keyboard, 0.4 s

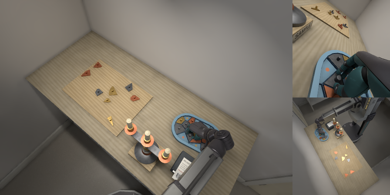R 256 935 287, -6 100 0, -56 -3 83, 19, tips 15 31 122, 24 67 123, 7 64 123, -8 31 76, -18 31 68. Base. Camera 971, 1 87 49, 100 -1 0

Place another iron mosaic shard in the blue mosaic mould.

> d2 r43 w3 e2 l3 thumb 0 -1 -1 index 0 -1 0 ring -1 0 2 little 0 1 1
